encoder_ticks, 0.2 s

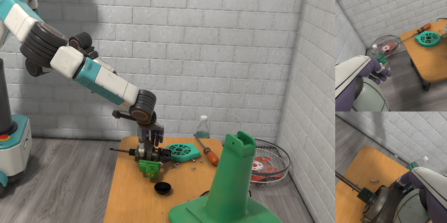R joints 91 65 -97 65 134 -48 -90, 599 -436 335, -3 -6 -100, 43 90 -7, 73, tips 14 6 123, 22 95 122, 4 93 123, -13 90 119, -28 90 104. L joints 30 1 -44 123 -8 -87 48, 483 -99 422, -7 -33 -94, -100 4 6, 88, tips 15 4 122, 21 -98 120, 4 -99 123, -13 -100 119, -28 -98 101. Torso joints 7. Camera 435 -1469 951, 20 89 -41, 98 -20 4
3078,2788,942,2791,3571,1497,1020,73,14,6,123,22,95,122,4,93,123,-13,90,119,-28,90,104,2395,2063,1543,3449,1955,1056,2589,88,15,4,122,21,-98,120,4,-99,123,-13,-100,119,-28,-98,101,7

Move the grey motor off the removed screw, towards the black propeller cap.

3076,2787,943,2790,3569,1499,1021,58,19,53,109,21,72,123,4,76,121,-13,90,119,-28,90,104,2394,2064,1543,3450,1955,1057,2589,88,15,4,122,21,-98,121,4,-100,123,-12,-100,120,-28,-98,101,7
